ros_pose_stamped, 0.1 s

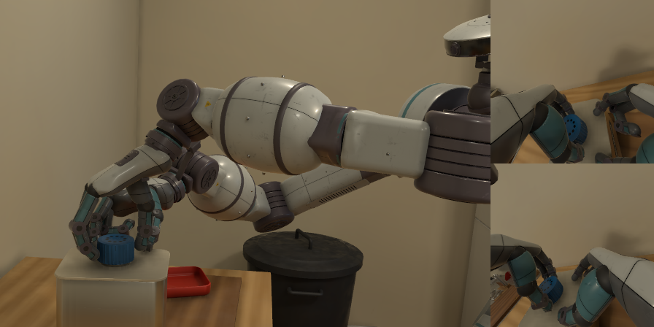R 888 -52 180, 29 80 -52, 94 -33 1, 43, tips 26 14 154, 24 100 155, 9 54 91. L 912 9 199, -1 3 -100, -99 -12 0, 64, tips 21 -16 153, 30 -100 155, 6 -100 155. Camera 1111 974 528, -40 -90 -19, -92 39 6
right_pose: {position: {x: 0.8878, y: -0.0519, z: 0.1800}, orientation: {x: -0.710, y: -0.506, z: -0.404, w: 0.277}}
right_gripper: {position: 0.0426}
right_thumb: {thumb_x: 0.0260, thumb_y: 0.0141, thumb_z: 0.1535}
right_index: {index_x: 0.0240, index_y: 0.0999, index_z: 0.1549}
right_middle: {middle_x: 0.0088, middle_y: 0.0542, middle_z: 0.0909}
left_pose: {position: {x: 0.9117, y: 0.0090, z: 0.1991}, orientation: {x: -0.747, y: 0.665, z: 0.011, w: 0.008}}
left_gripper: {position: 0.0641}
left_thumb: {thumb_x: 0.0214, thumb_y: -0.0156, thumb_z: 0.1532}
left_index: {index_x: 0.0299, index_y: -0.1003, index_z: 0.1548}
left_middle: {middle_x: 0.0057, middle_y: -0.0998, middle_z: 0.1546}

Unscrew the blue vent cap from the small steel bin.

right_pose: {position: {x: 0.8898, y: -0.0511, z: 0.1709}, orientation: {x: -0.714, y: -0.505, z: -0.398, w: 0.278}}
right_gripper: {position: 0.0478}
right_thumb: {thumb_x: 0.0213, thumb_y: 0.0111, thumb_z: 0.1534}
right_index: {index_x: 0.0217, index_y: 0.1054, index_z: 0.1547}
right_middle: {middle_x: 0.0088, middle_y: 0.0542, middle_z: 0.0911}
left_pose: {position: {x: 0.9140, y: 0.0083, z: 0.1981}, orientation: {x: -0.599, y: 0.800, z: 0.004, w: 0.002}}
left_gripper: {position: 0.0635}
left_thumb: {thumb_x: 0.0217, thumb_y: -0.0160, thumb_z: 0.1532}
left_index: {index_x: 0.0299, index_y: -0.1001, index_z: 0.1548}
left_middle: {middle_x: 0.0057, middle_y: -0.0999, middle_z: 0.1545}
